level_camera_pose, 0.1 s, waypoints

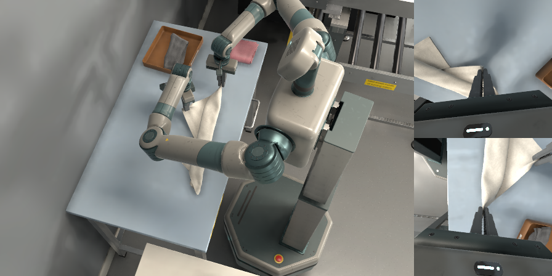R 3 1669 1181, -1 100 0, -96 -1 29, 6. L -159 1685 1066, -1 100 1, -39 -1 92, 4. Base. Camera 2609, -3 88 47, 100 4 0
R501917545499600500404499529006 L460921517499600501461499592004 B500500500

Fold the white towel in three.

R484893547500600501404500529007 L447893508497600501443497582000
